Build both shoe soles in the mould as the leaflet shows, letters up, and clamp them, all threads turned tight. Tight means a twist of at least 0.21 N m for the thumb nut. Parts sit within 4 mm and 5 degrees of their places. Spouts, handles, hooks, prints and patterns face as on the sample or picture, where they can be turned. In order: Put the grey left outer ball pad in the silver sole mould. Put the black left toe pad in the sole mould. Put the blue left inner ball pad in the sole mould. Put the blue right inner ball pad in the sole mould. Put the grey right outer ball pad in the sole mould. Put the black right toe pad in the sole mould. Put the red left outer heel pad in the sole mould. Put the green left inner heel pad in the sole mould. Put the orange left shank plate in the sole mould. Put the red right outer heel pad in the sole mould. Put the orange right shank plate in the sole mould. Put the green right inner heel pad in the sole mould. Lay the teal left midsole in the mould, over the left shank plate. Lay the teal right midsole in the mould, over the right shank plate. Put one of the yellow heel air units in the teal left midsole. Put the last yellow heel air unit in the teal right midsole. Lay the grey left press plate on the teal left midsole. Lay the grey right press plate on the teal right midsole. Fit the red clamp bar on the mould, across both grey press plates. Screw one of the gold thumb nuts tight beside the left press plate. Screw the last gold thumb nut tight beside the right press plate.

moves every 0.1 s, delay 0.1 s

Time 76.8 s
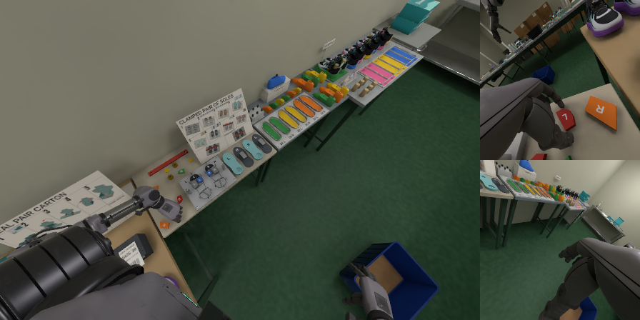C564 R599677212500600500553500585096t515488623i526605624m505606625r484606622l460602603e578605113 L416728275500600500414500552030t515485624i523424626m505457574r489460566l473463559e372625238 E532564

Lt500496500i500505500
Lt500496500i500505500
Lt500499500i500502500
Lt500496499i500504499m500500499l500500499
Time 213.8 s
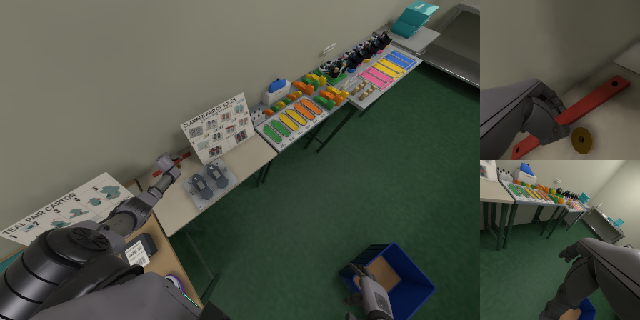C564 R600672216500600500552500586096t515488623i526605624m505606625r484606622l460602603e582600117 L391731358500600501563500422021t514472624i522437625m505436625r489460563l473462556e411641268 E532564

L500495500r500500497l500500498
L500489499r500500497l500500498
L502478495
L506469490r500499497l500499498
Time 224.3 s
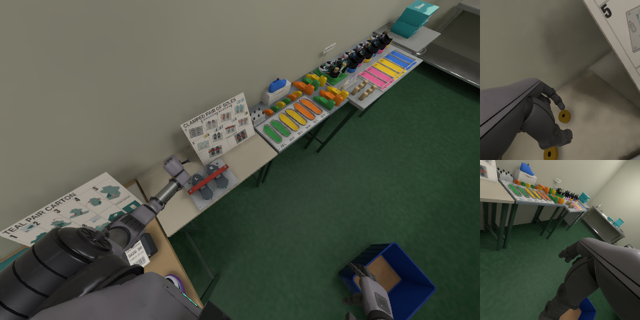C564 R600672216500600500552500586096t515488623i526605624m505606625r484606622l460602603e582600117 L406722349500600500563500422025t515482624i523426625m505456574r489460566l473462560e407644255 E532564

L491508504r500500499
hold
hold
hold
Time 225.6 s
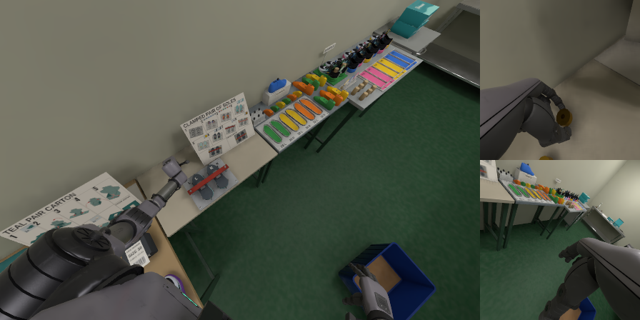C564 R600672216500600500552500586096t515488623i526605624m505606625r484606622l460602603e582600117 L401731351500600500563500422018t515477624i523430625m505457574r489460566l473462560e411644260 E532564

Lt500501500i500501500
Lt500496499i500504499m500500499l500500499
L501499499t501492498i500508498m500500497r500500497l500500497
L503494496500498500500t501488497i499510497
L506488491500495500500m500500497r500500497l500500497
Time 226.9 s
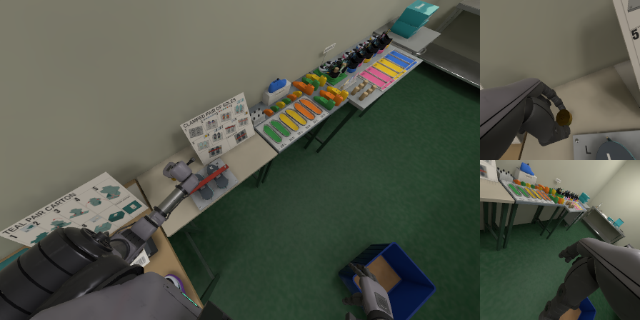C564 R600672216500600500552500586096t515488623i526605624m505606625r484606622l460602603e582600117 L416706331500600501588501453013t514474624i522434625m505456566r488459558l473462553e409646242 E532564

L523483466499481500500
L523492467499481500500
L523498468499481500500r500499499l500499499
L522500469499483500500
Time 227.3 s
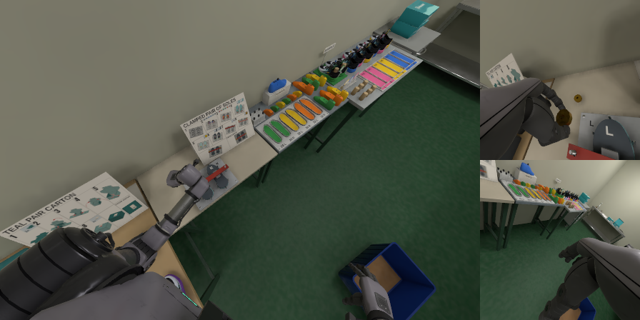C564 R600672216500600500552500586096t515488623i526605624m505606625r484606622l460602603e582600117 L425698317500600501597500478014t514473624i522433625m505455563r488458556l473461551e419649235 E532564

L516501477499487500500
L510500485500491500500
L504502494
L502505498
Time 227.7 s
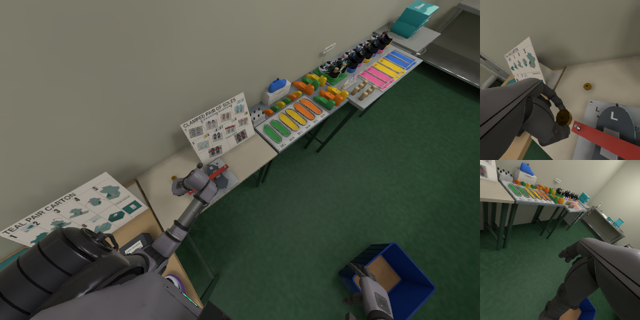C564 R600672216500600500552500586096t515488623i526605624m505606625r484606622l460602603e582600117 L432698307500600501600500498014t514473624i522433625m505455563r488457555l472460551e429651230 E532564

L500505500499500500500
L500504501
hold
L500502500t503490498l500499500
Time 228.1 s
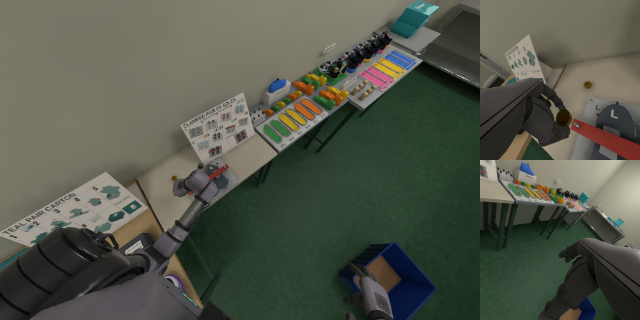C564 R600672216500600500552500586096t515488623i526605624m505606625r484606622l460602603e582600117 L433700307500600500600500498014t514473624i522433625m505455563r488457555l472460551e430651230 E532564

hold
hold
hold
L500501500
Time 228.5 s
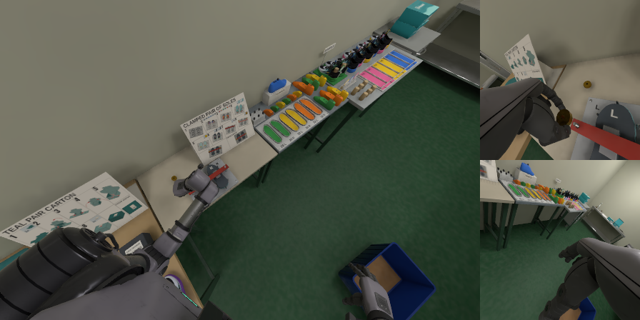C564 R600672216500600500552500586096t515488623i526605624m505606625r484606622l460602603e582600117 L433700307500600500600500498014t515474624i522434625m505455563r488457555l472459551e430651230 E532564

L500503501
L501505501
L501505501
L501506501
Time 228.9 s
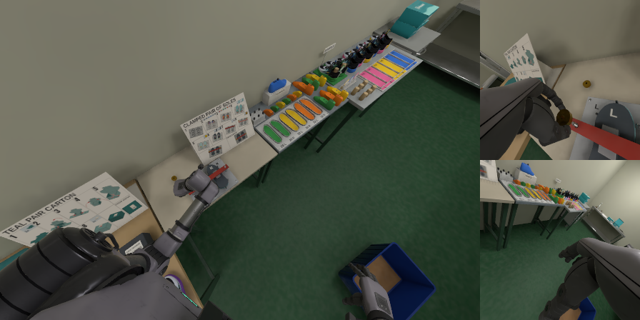C564 R600672216500600500552500586096t515488623i526605624m505606625r484606622l460602603e582600117 L433702307500600500600500498014t516474624i522434625m505455563r488457555l472459551e430651230 E532564

L501506501
L501506501
L500506500
L500506500
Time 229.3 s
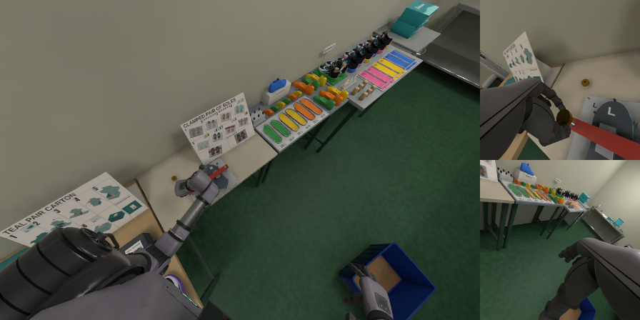C564 R600672216500600500552500586096t515488623i526605624m505606625r484606622l460602603e582600117 L433704308500600500600500498014t516474624i522434625m505455563r488457555l472459551e431651231 E532564

L500506500
L500505500
L500506500
L500506500
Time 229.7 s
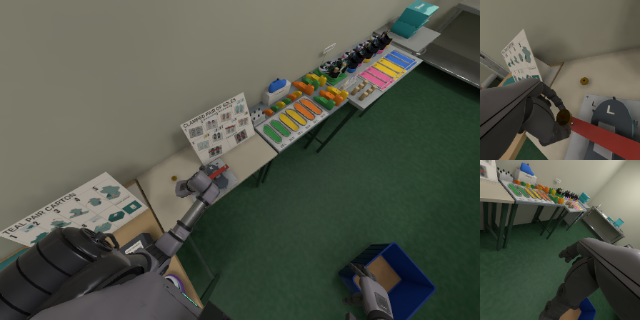C564 R600672216500600500552500586096t515488623i526605624m505606625r484606622l460602603e582600117 L433706307500600500600500498014t516474624i522434625m505455563r488457555l472459551e431651231 E532564

L500506500
L500506500
L500506499
L500498499
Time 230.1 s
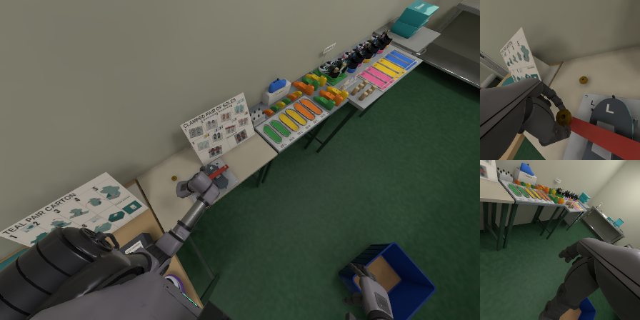C564 R600672216500600500552500586096t515488623i526605624m505606625r484606622l460602603e582600117 L433709307500600500600500498014t515474624i522434625m505455563r488457555l472459551e431651231 E532564

hold
hold
hold
hold
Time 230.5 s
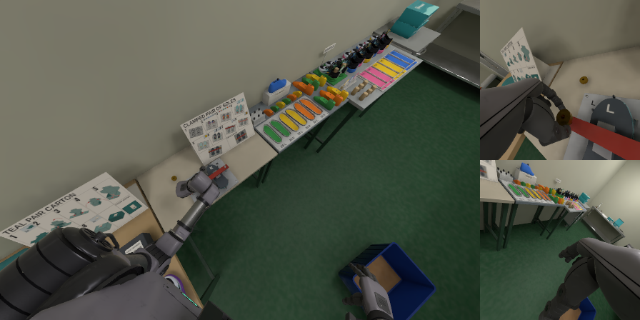C564 R600672216500600500552500586096t515488623i526605624m505606625r484606622l460602603e582600117 L433708307500600500600500498014t516474624i522434625m505455563r488457555l472459551e431651231 E532564

hold
Lt500489497
L500498501500500499500
L499499501
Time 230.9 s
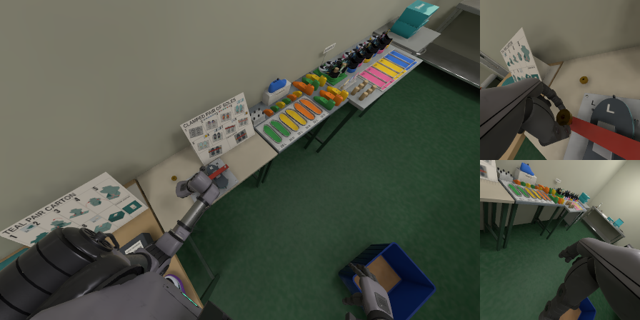C564 R600672216500600500552500586096t515488623i526605624m505606625r484606622l460602603e582600117 L433708307500600500600500498014t515474624i522434625m505455563r488457555l472459551e431651231 E532564

L499502501
L499505500
L500505500t503490498
L500505500
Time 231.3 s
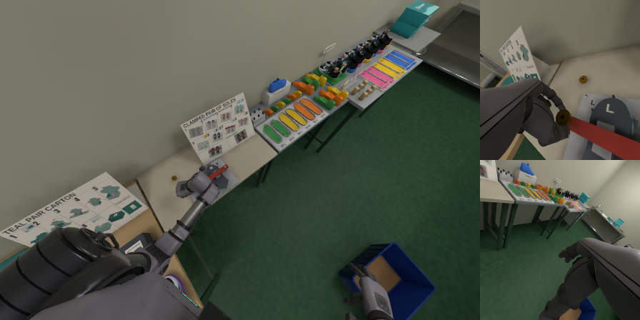C564 R600672216500600500552500586096t515488623i526605624m505606625r484606622l460602603e582600117 L433709308501600500600499498014t514473624i522434625m505455563r488457555l472459551e430651231 E532564

L500506500
L500506500
hold
L500501501
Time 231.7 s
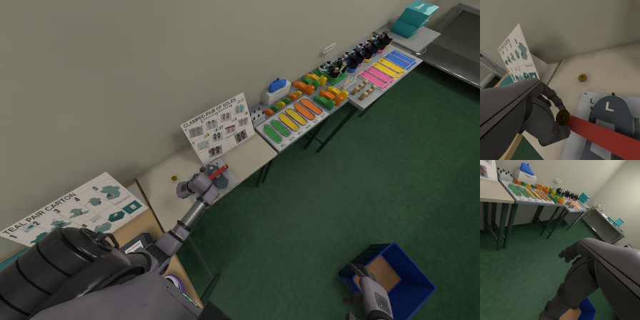C564 R600672216500600500552500586096t515488623i526605624m505606625r484606622l460602603e582600117 L433711307501600500600499498014t515474624i522434625m505455563r488457555l472459551e431651231 E532564

L500500500
hold
hold
L500500501
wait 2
L509499505t502493498i500507498
L518499510501500501500t500498500i500502500
L522499511t500501500i500501500
L522500506t500505501i500503499
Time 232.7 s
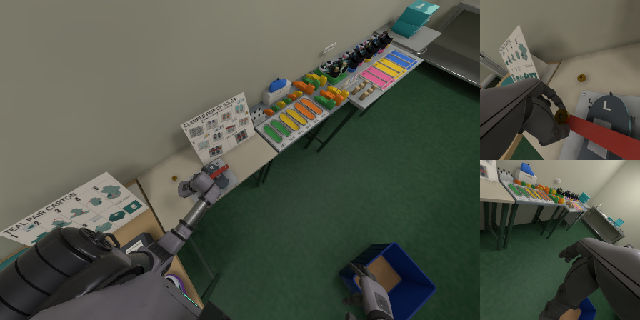C564 R599672216500600500552500586096t515488623i526605624m505606625r484606622l460602603e582600117 L435711309499600500600501498013t515470623i523430626m505455563r488457555l472459551e434651233 E532564

L517501496
L513501490t500503500i500502499
L510501486t500504500i500500499
L505501481i500499500
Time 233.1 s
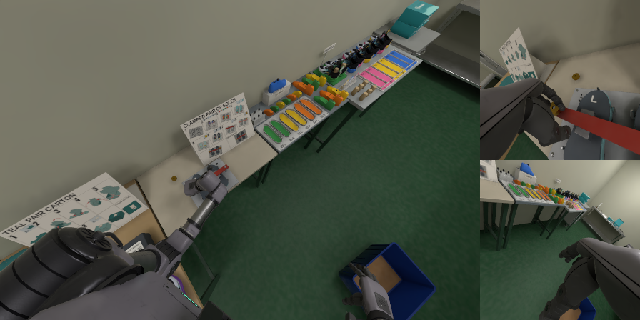C564 R600672216500600500552500586096t515488623i526605624m505606625r484606622l460602603e582600117 L441711310499600501600501498017t515475624i522430625m505455563r488457555l472459551e440652233 E532564

L498501479
L492502480499499500500i501496501
L487502487i501494501
L485502493i501492501
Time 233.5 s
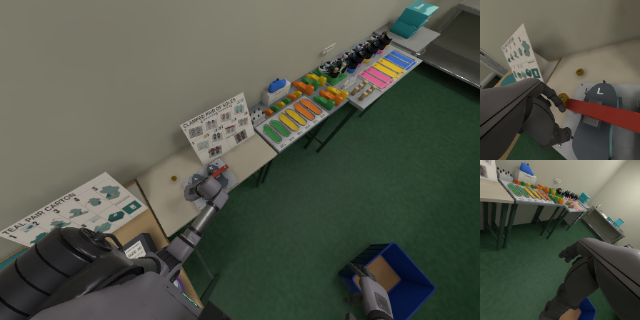C564 R600672216500600500552500586096t515488623i526605624m505606625r484606622l460602603e582600117 L443711303500600501600500498018t515478624i522435624m505455563r488457555l472459551e440651227 E532564

L484501501i501491502
L485501508i501489502
L489500516i501490502
L495499520
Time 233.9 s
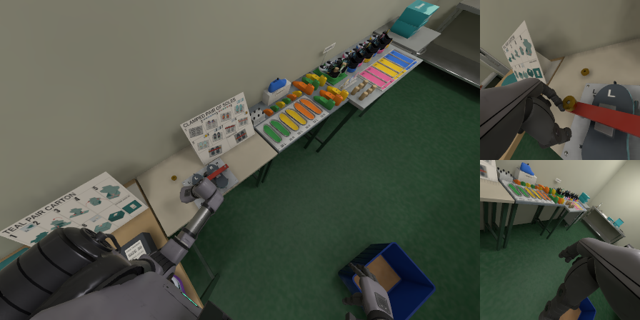C564 R600672216500600500552500586096t515488623i526605624m505606625r484606622l460602603e582600117 L437711302499600500600501499020t515478624i522431625m505455563r488457555l472459551e435651226 E532564

L502498521
L508499517i500503499
L512500511i500505499
L514501506i500507499
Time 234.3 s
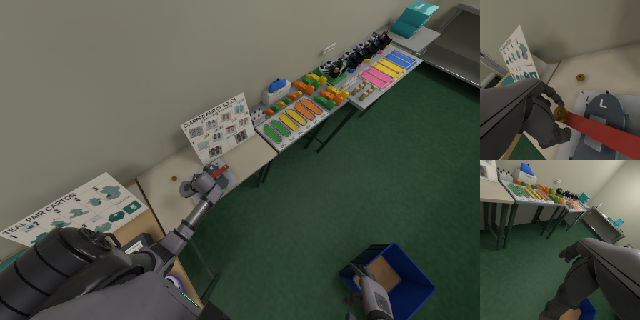C564 R600672216500600500552500586096t515488623i526605624m505606625r484606622l460602603e582600117 L437711309500600500600500499024t515478624i523422626m505455563r488457555l472459551e435651233 E532564

L515501498i499509499
L514501491i499508499
L510501485i499508499
L505501480i500507499
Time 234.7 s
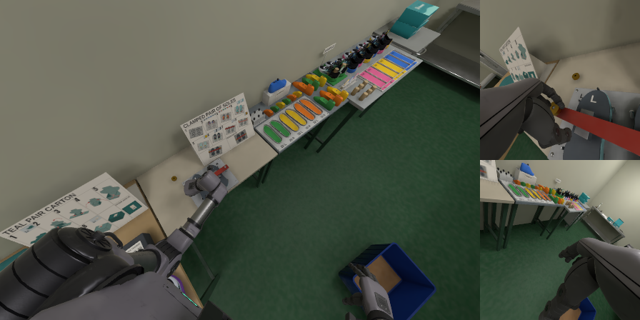C564 R600672216500600500552500586096t515488623i526605624m505606625r484606622l460602603e582600117 L442711310500600501600500498022t515478624i523426626m505455563r488457555l472459551e440652233 E532564

L497501479
L492501481
L487501487i501497501
L485501493i501494501
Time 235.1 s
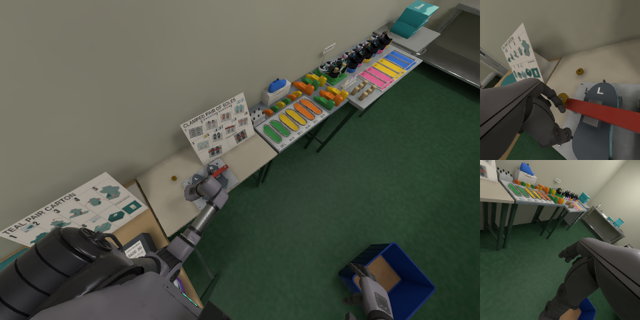C564 R600672216500600500552500586096t515488623i526605624m505606625r484606622l460602603e582600117 L443711303500600501600500498017t515478624i522436624m505455563r488457555l472459551e440651227 E532564

L485500502i501494501
L486500509i501492502
L488500516i501490502
L493499521i501489502
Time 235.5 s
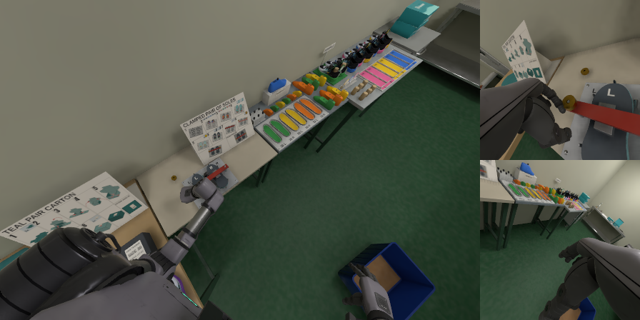C564 R600672216500600500552500586096t515488623i526605624m505606625r484606622l460602603e582600117 L438711302500600500600500499017t515478624i522436624m505455563r488457555l472459551e436651226 E532564

L502498525i501492501
L509499521
L513500512i500504500
L514500505i500505500
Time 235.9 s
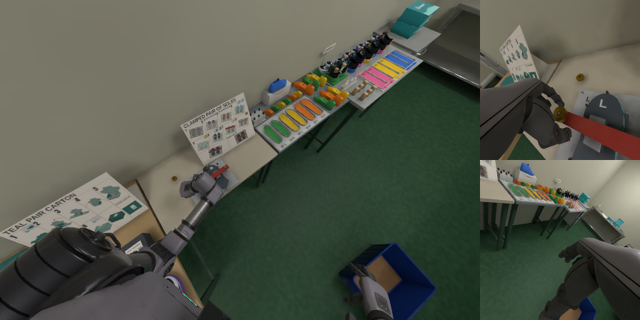C564 R600672216500600500552500586096t515488623i526605624m505606625r484606622l460602603e582600117 L437711309500600500600500499024t515478624i523422626m505455563r488457555l472459551e435652233 E532564

L515500498i500507499
L514501491i499509499
L509501485
L504501480i500508499
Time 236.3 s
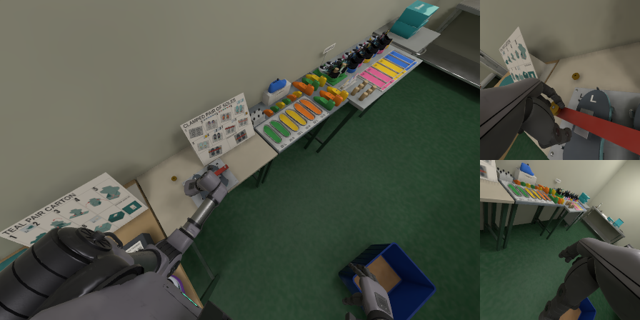C564 R600672216500600500552500586096t515488623i526605624m505606625r484606622l460602603e582600117 L442711311500600501600500498023t515478624i523425626m505455563r488457555l472459551e440652233 E532564

L498502478i500503499
L492502481i500499500
L487501488i501496500
L485501493i501494501
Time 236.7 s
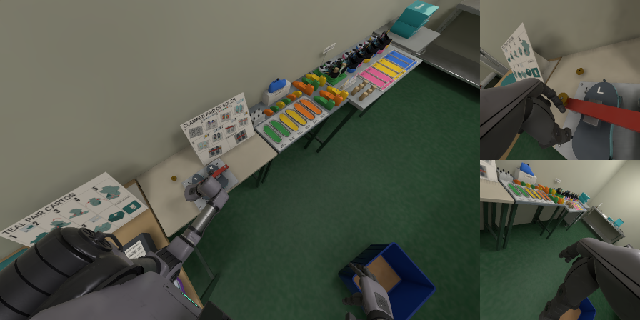C564 R600672216500600500552500586096t515488623i526605624m505606625r484606622l460602603e582600117 L443711303500600500600500498017t515478624i522436624m505455563r488457555l472459551e440651227 E532564

L485500502i501493501
L486500508i501491502
L489500515i501490502
L493499520i501489502
